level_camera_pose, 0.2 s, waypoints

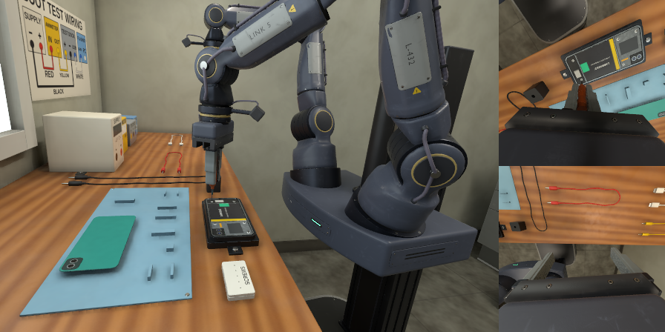R -123 15 943, 0 100 0, -32 0 95, 110. L -65 188 558, 0 100 0, -27 0 -96, 14. Camera 1085, 2 27 96, 100 -7 0
R469504486500600500468500595110 L484547389500600500473500404014

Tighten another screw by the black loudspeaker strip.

L484547389500600500427500432000
